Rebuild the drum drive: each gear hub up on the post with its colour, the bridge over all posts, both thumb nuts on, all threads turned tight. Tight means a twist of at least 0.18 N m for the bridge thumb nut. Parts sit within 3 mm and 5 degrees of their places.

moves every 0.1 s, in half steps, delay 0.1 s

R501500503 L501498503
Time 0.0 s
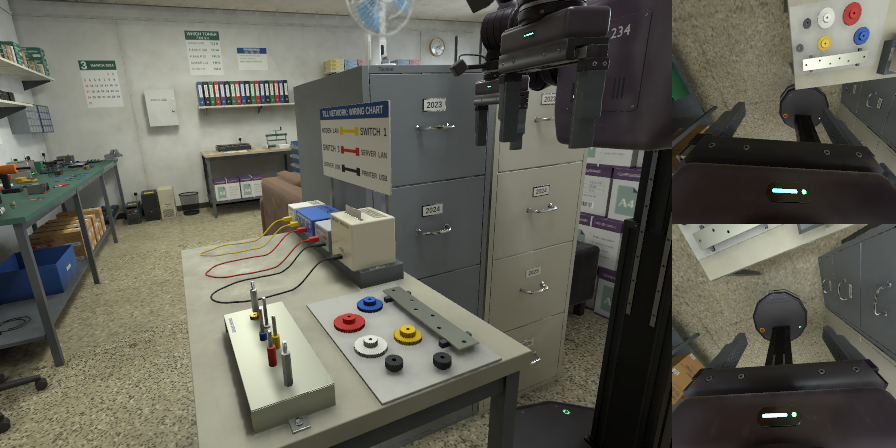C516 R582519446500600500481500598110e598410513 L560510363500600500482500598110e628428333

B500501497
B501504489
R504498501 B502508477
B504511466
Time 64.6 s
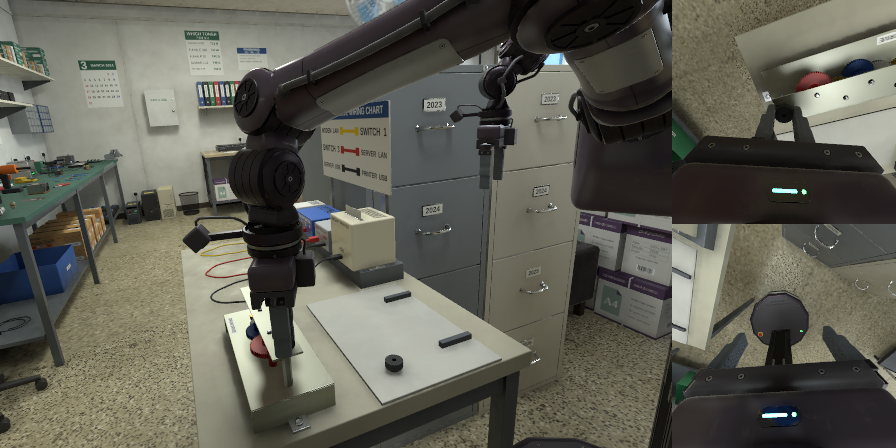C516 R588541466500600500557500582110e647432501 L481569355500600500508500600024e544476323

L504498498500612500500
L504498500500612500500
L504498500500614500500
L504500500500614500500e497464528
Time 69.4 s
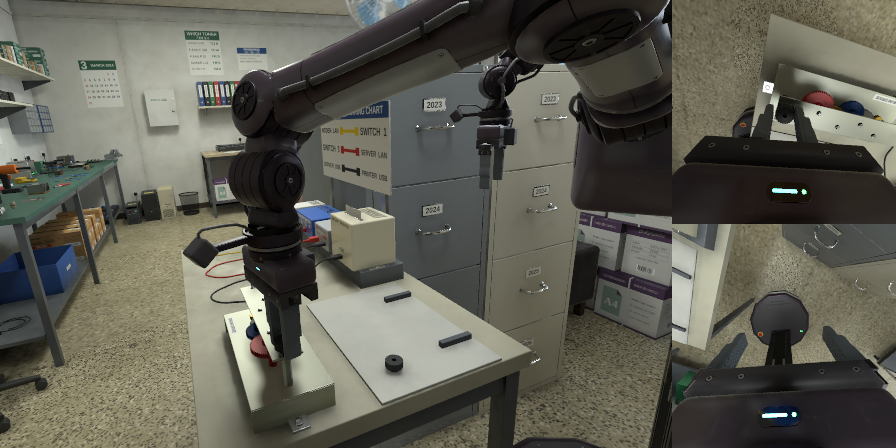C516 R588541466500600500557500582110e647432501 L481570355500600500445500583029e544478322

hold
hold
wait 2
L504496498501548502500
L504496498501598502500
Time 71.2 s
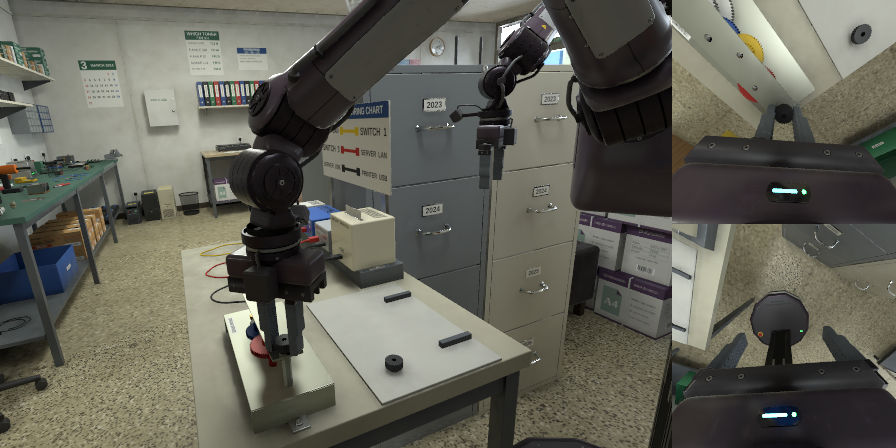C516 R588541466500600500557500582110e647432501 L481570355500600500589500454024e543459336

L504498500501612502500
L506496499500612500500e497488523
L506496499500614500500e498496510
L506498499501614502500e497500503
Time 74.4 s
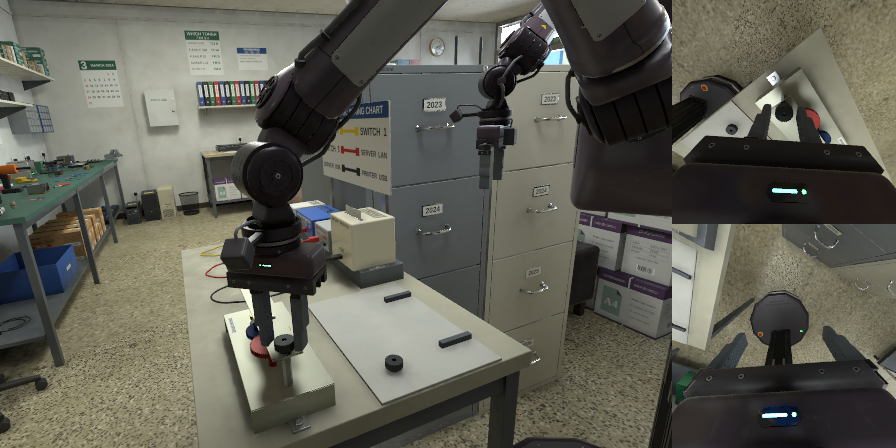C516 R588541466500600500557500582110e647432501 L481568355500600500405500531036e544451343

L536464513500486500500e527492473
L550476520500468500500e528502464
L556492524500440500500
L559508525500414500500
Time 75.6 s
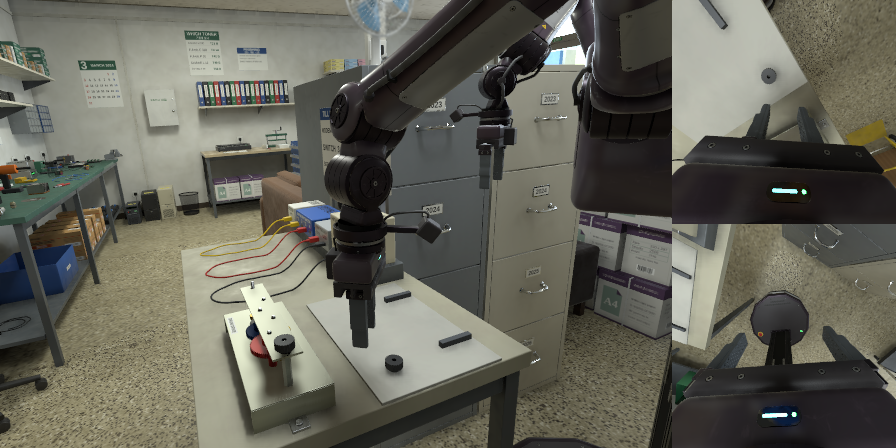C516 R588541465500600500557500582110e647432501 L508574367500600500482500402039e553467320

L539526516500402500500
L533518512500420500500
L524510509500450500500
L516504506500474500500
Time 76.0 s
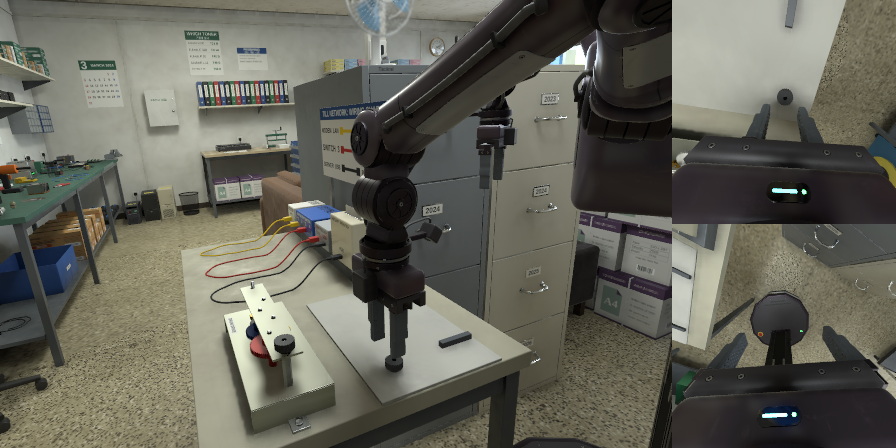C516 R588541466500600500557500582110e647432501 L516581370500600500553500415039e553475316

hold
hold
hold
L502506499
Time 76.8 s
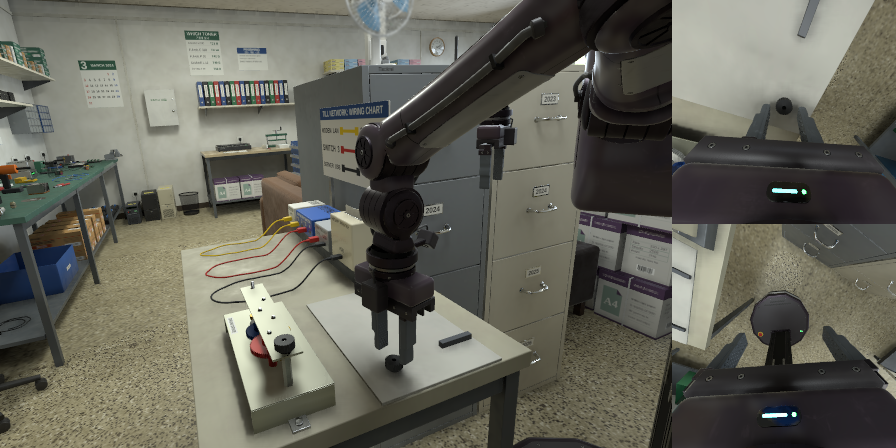C516 R588541466500600500557500582110e647432501 L518585371500600500562500422039e551478316

L504520500
L504514498
L504508500
L503502501
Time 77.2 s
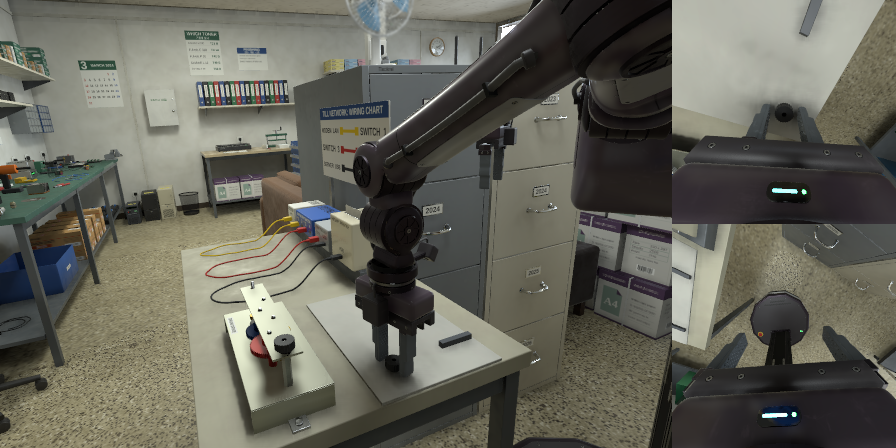C516 R588541466500600500557500582110e647432501 L518590371500600500562500422039e550482316

hold
hold
L502498499498500501461
hold
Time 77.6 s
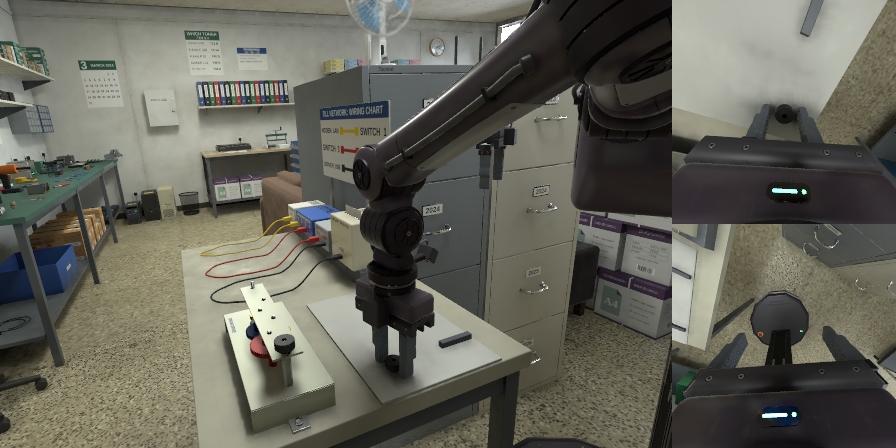C516 R588541466500600500557500582110e647432501 L518590371500600500562500422039e550483316

hold
hold
hold
hold
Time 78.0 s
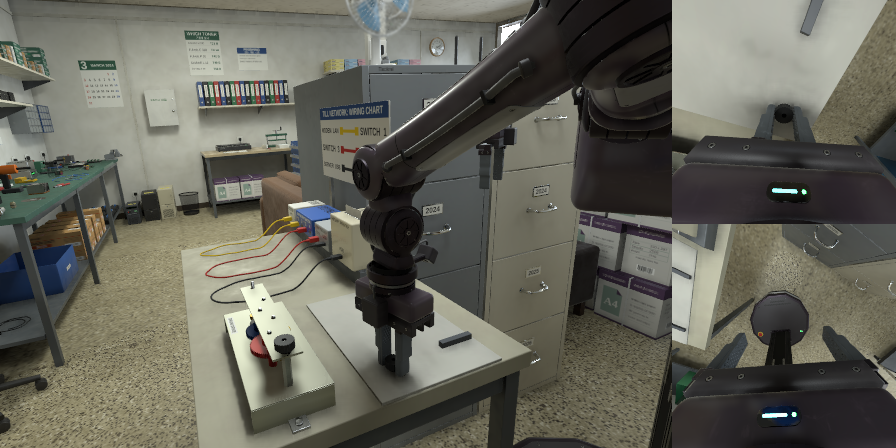C516 R588541466500600500557500582110e647432501 L517590371500600500562500422025e550483316

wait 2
Le493484509
Le489458520
L504498498e487446530
Le486442537
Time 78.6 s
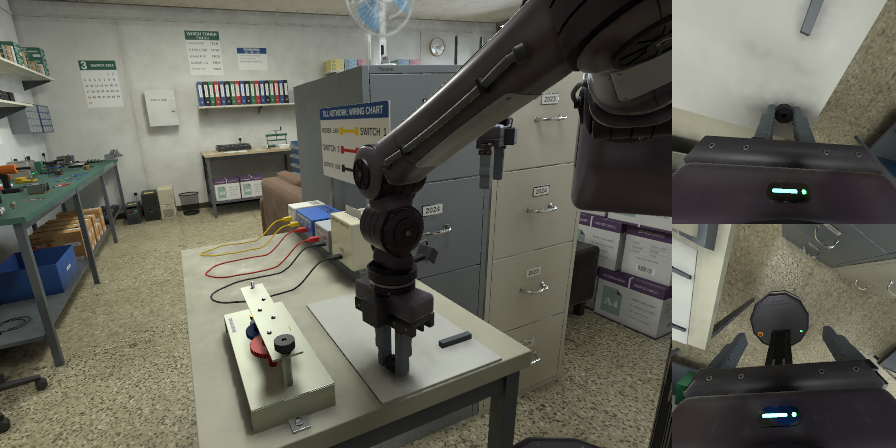C516 R588541465500600500557500582110e647432501 L517590371500600500562500422024e548479318

Le484440544
Le485442550
Le485444557
Le485446561
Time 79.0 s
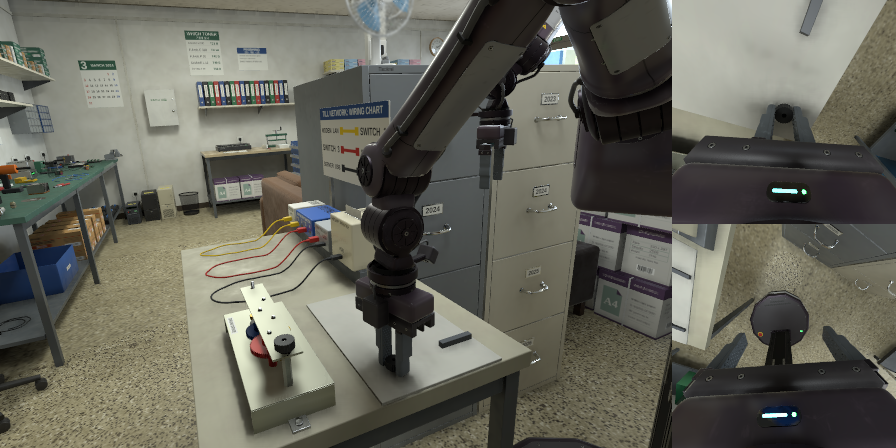C516 R588541466500600500557500582110e647432501 L518590371500600499562500422024e545466328

Le486450567
Le485456572
Le488462573
Le489468575
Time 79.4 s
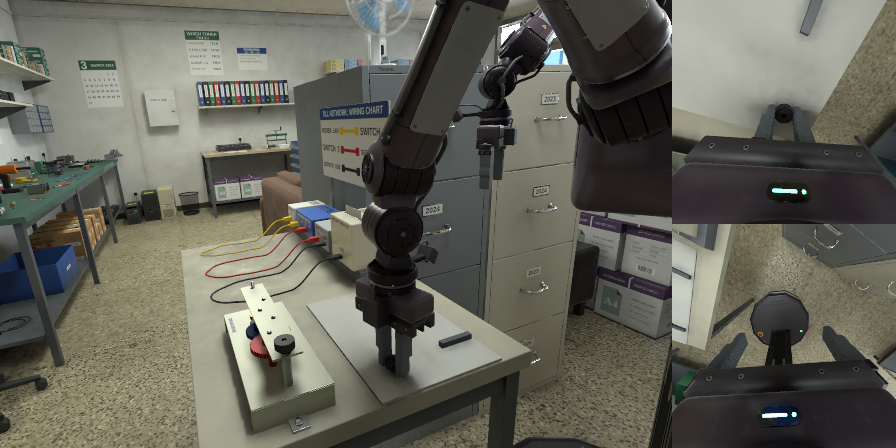C516 R588541466500600500557500582110e647432501 L518590371500600500562500422024e542454343

Le489474575
Le492486552
hold
hold
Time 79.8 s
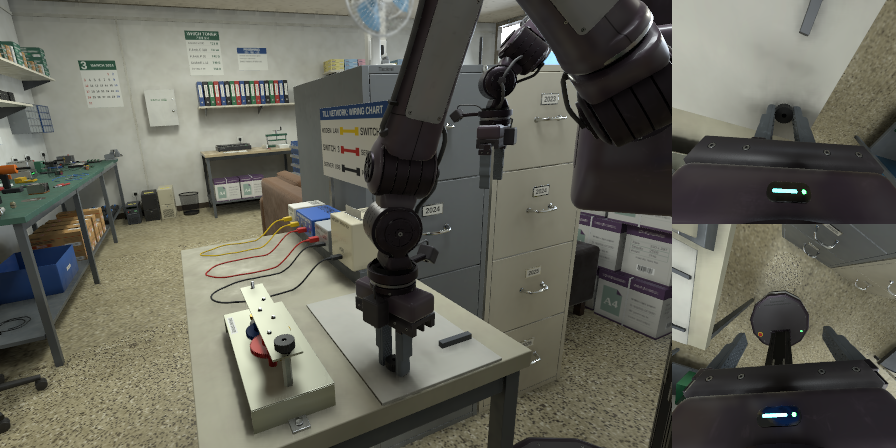C516 R588541466500600500557500582110e647432501 L518590371500600499562499421024e540449357

hold
L503482501e511494484
L501464502501496502500e526486465
L495448504503476501500e539484448
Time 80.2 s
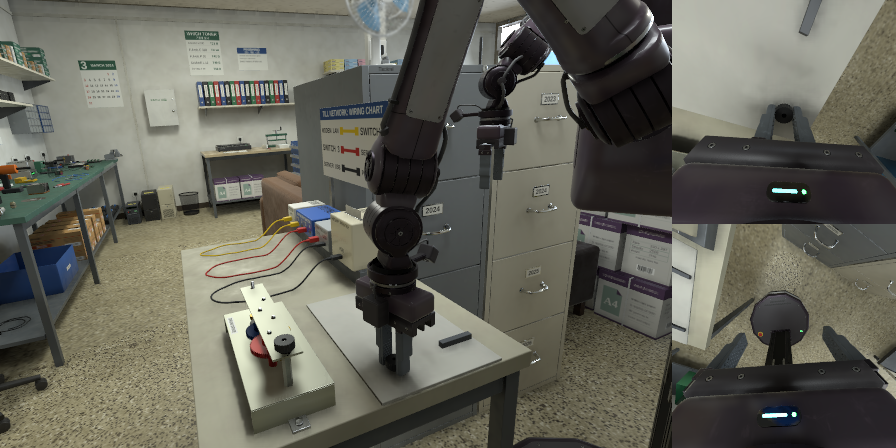C516 R588541465500600500557500582110e647432501 L518590370500600500562500422024e542448356

L485438511500452500500e540494437
L458438525499428498500e520526421
L434444538499410498500e491552434
L420456546499402498500
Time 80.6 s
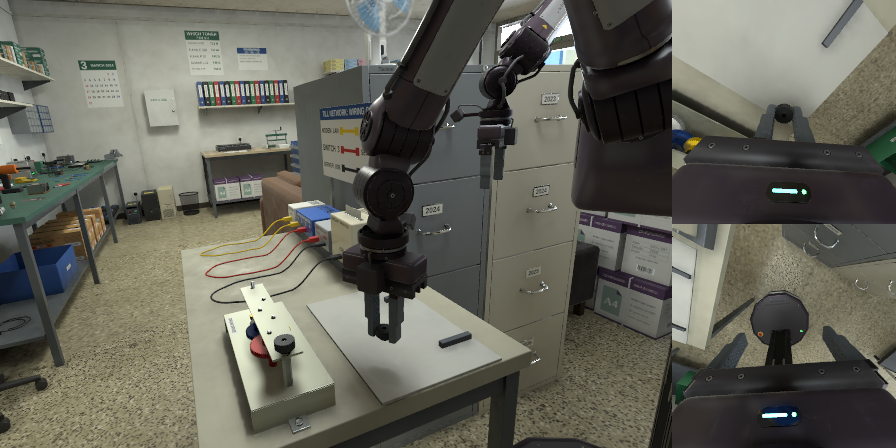C516 R588541466500600500557500582110e647432501 L513576373499600501585501447024e549448341

L413464551500400500500
L414466553500400500500
L416466552500400500500
L415470550500400500500
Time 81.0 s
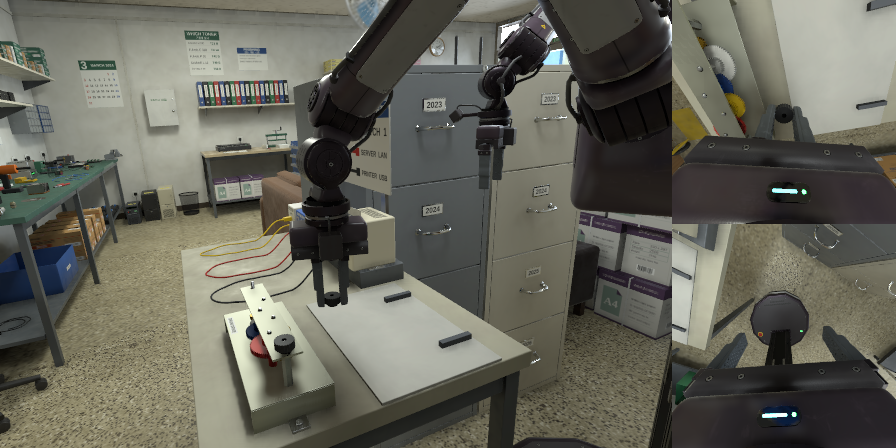C516 R588541466500600500557500582110e647432501 L493568384500600500598500521024e541456342

L415476550501400502500
L417488549501400502500
L420498546500400500500
L432502540500404500500
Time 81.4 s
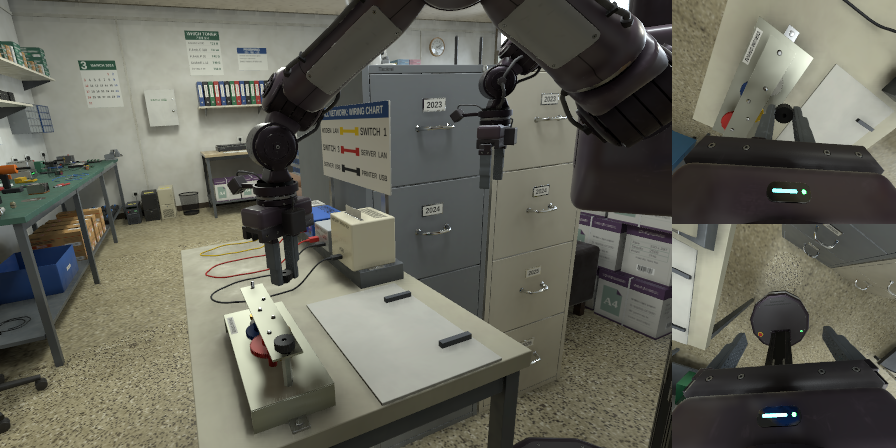C516 R588541466500600500557500582110e647432501 L474563395500600500555500583024e532462355

L448504531501412502500
L467502519501434502500
L483500512501458502500
L493498505501480502500
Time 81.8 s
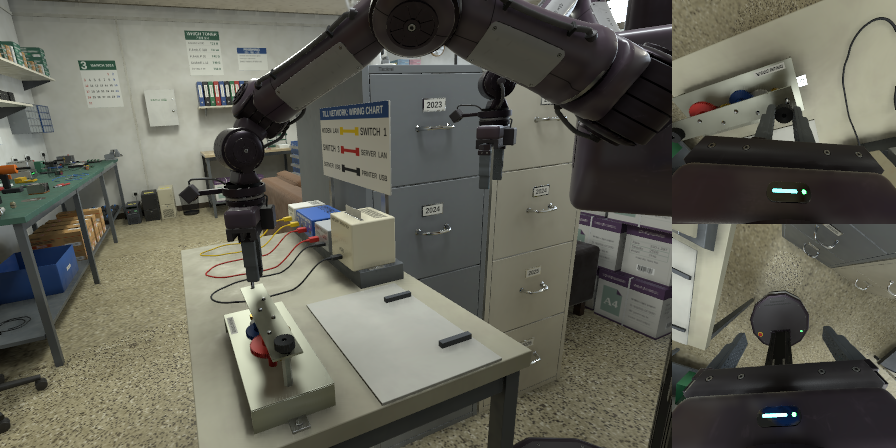C516 R588541466500600500557500582110e647432501 L461565403501600500494500600024e526470367

hold
hold
hold
L504500500
L504502500498500501500
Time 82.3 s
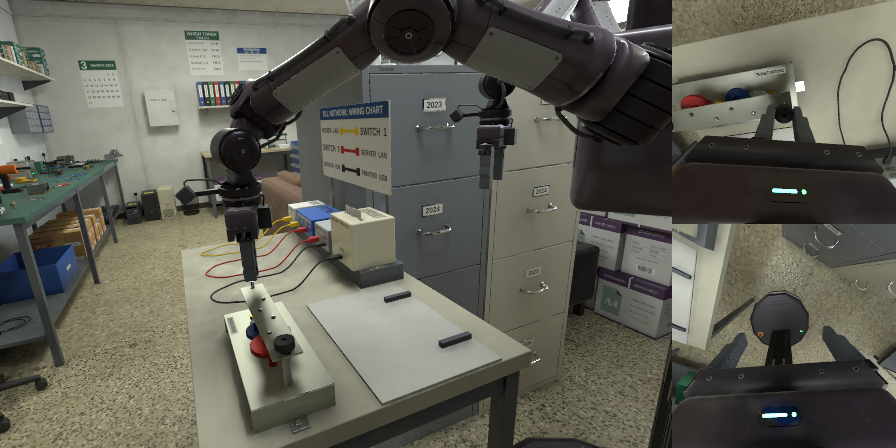C516 R588541466500600500557500582110e647432501 L460565403500600501485499599024e525471368

L503504501
L503506501
L503508501
L504506500
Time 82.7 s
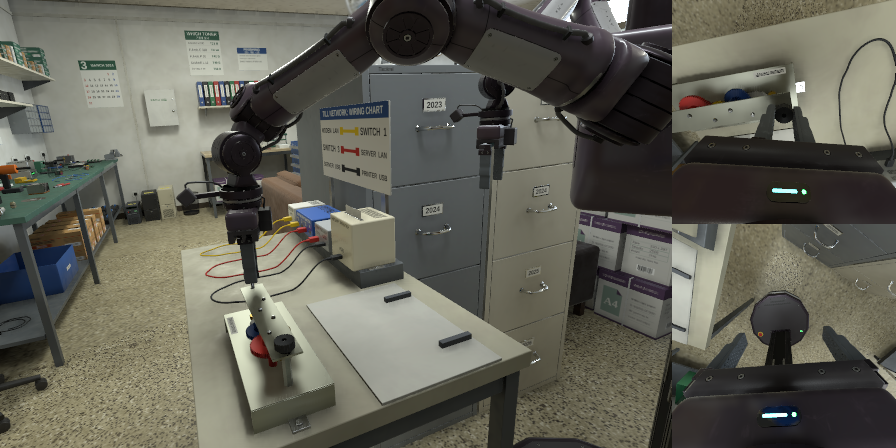C516 R588541466500600500557500582110e647432501 L460566403500600500485500599024e525471368

L504506500
L503506501
L503506501
L504504500
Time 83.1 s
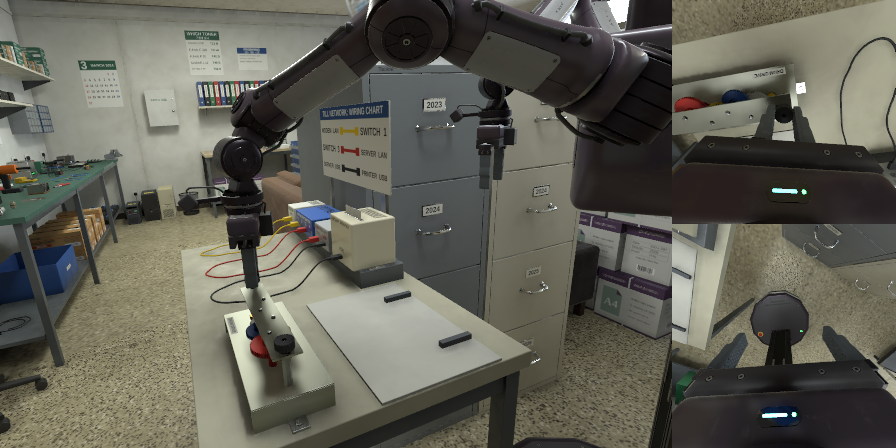C516 R588541466500600500557500582110e647432501 L460568403500600500485500599024e524472368

L504502500
hold
hold
L504500498500550500500
L504500498500600500500
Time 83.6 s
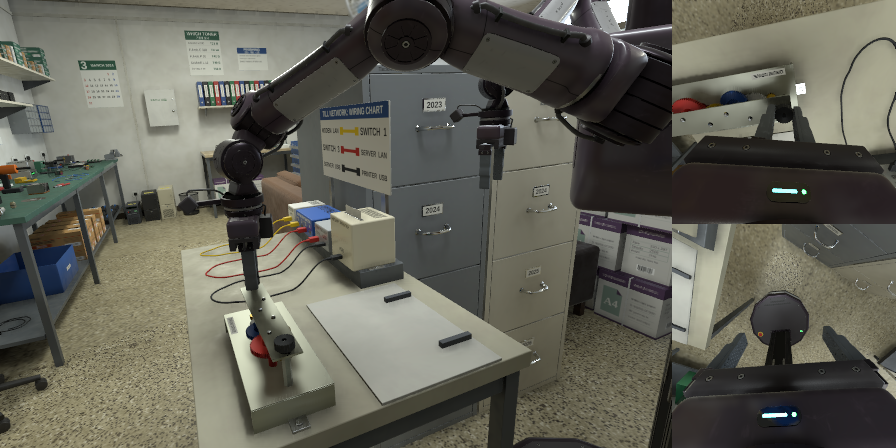C516 R588541466500600500557500582110e647432501 L460569403500600500485500599024e524473368

L504500498500616500500
L504500498500618500500
L502500499500616500500
L502500499498616501500e501498513
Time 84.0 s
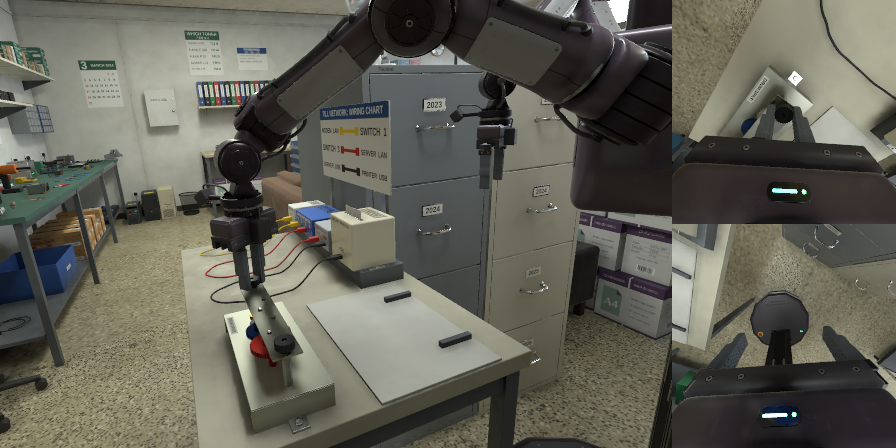C516 R588541466500600500557500582110e647432501 L460569403500600500563500578024e526468371

L502500499501618502500e497506503
L502500499500618500500e498506505
L503500501498616501500e497506508
L503500501501616502500e496506506
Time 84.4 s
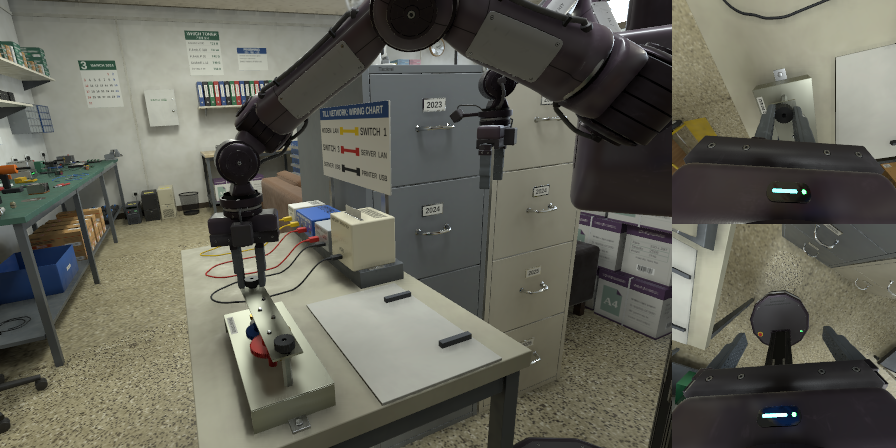C516 R588541466500600500557500582110e647432501 L460569403500600500600500499024e526467372

L503500501501618502500e498504505
L503500501499618503500e498506505
L503500501501616502500e497506503
L503500501500616500500e497506503
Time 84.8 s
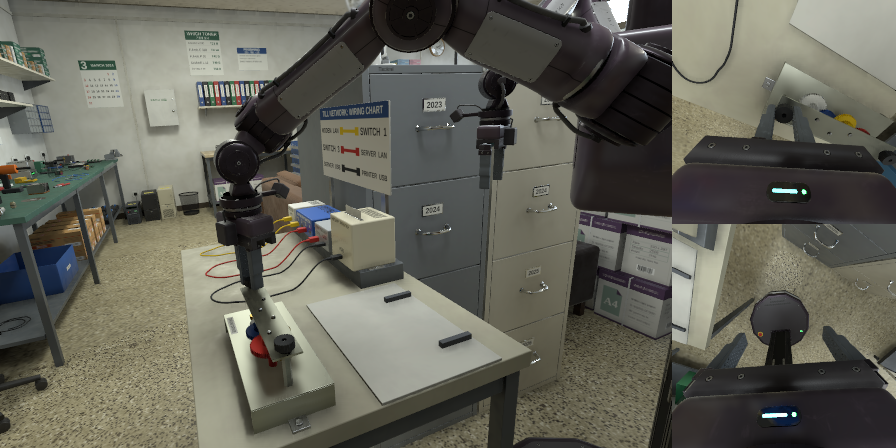C516 R588541466500600500557500582110e647432501 L460569403500600500570500429024e526467373

L503500501500618500500e497506503
L504500500501618502500e497506503
L504500500501616502500e497506503
L504500500500616500500e497506503
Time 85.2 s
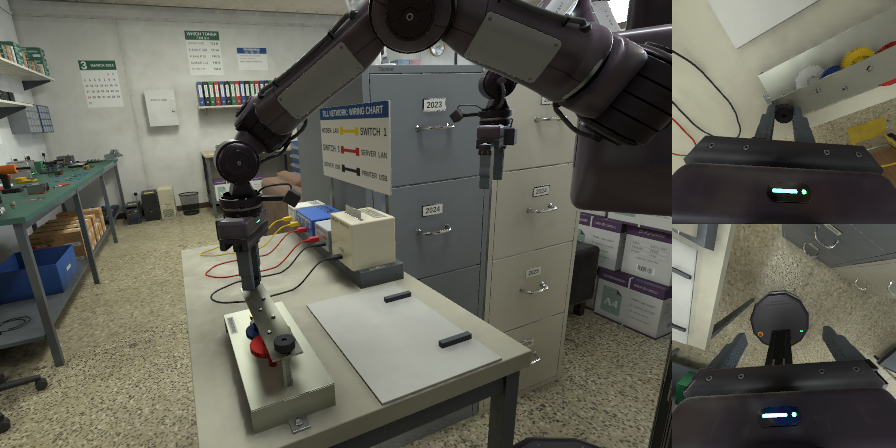C516 R588541466500600500557500582110e647432501 L460569403500600500477500403024e526467373

L504500500500616500500e498504505
L504500500500618500500e498504505
L504500500500618500500e498506505
L504500500500610500512e498506505
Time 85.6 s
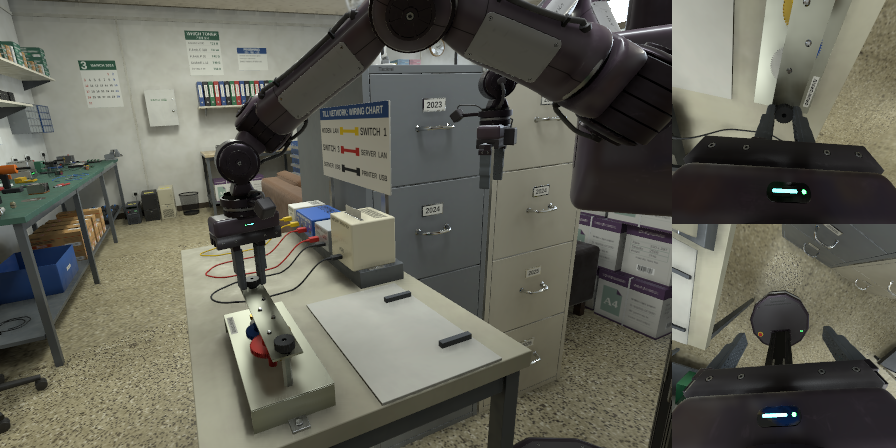C516 R588541466500600500557500582110e647432501 L460569404500600500410500457024e526467373

L504500500500568500500
hold
hold
hold
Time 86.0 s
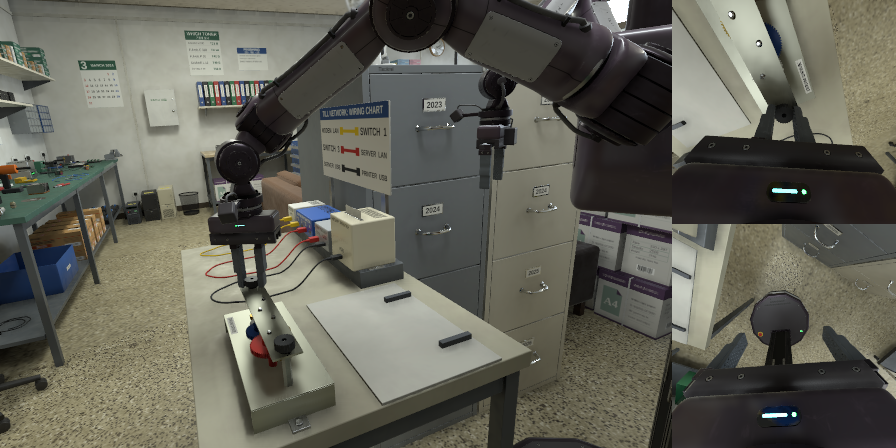C516 R588541466500600500557500582110e647432501 L460569404500600500400500508031e526467373

hold
L503496501501492502500
L503496501501450502500
L504496498500406500500
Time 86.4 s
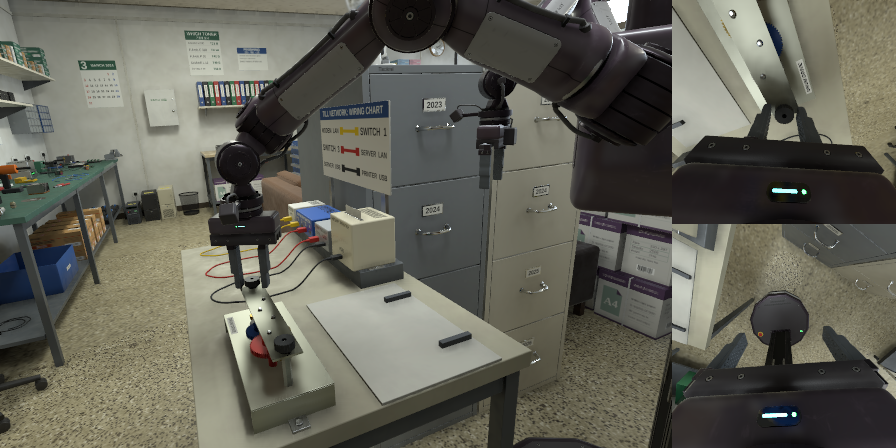C516 R588541466500600500557500582110e647432501 L460570404500600500400500506036e526467372

L504498498500386500500
L503498501500384500500e487534490
L502498499500384500500
L504498498500382500500
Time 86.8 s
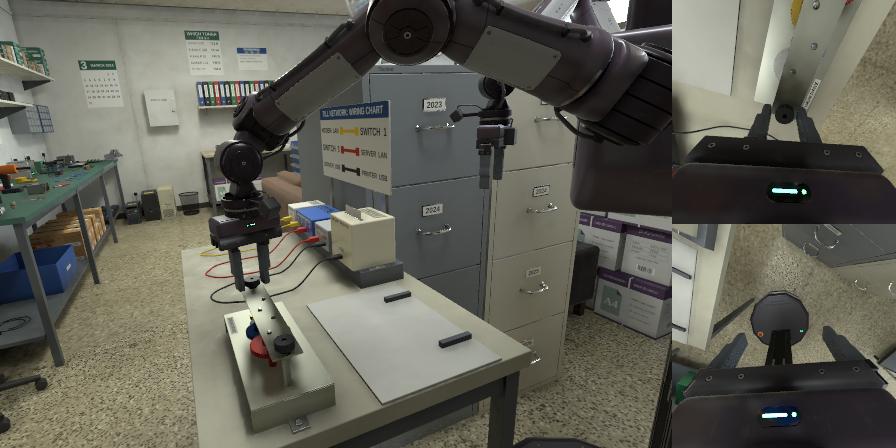C516 R588541466500600500557500582110e647432501 L460569404500600500419500441036e524472369

L504496500500384500500
L504496500500384500500
L503498501500384500500
L502498499500384500500e496512506
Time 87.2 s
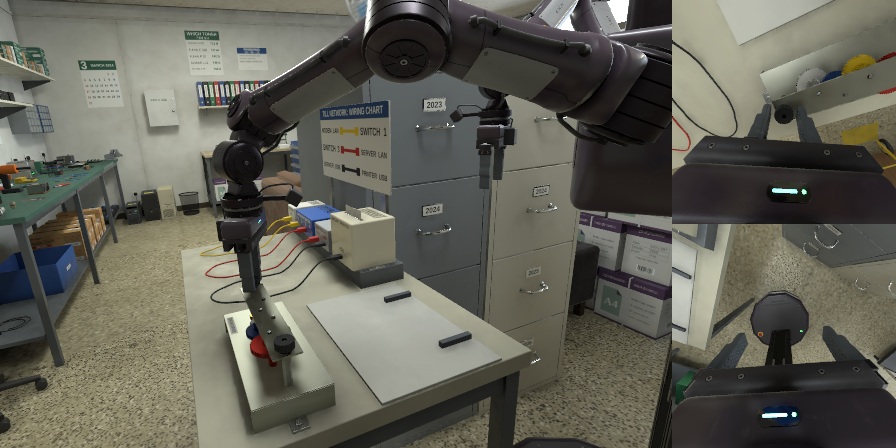C516 R588541466500600500557500582110e647432501 L460569403500600500496500400036e523477366

L502498499500384500500e500500509
L504498500500382500500
L505496502500382500500e498504510
L504498500500384500500e500500509
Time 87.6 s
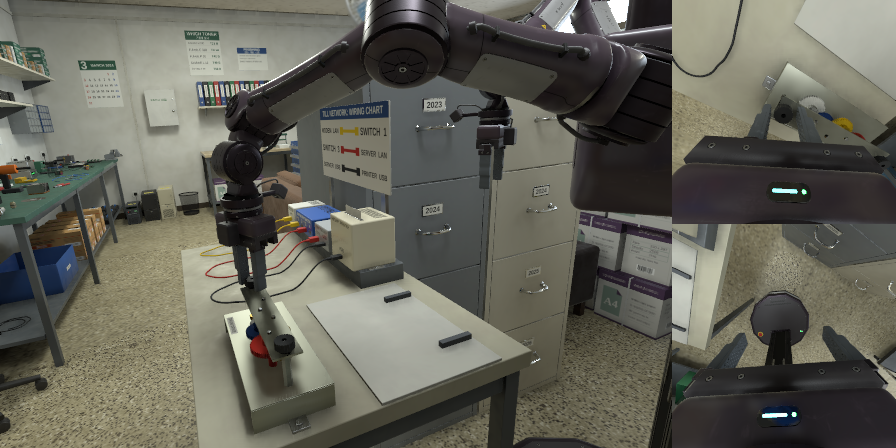C516 R588541466500600500557500582110e647432501 L460569403500600500582500443036e523478366

L503496501500384500500e500500509
L502496499502382499500e499502507
L504498500500384500500e499504507
L504498500500384500500e499504507
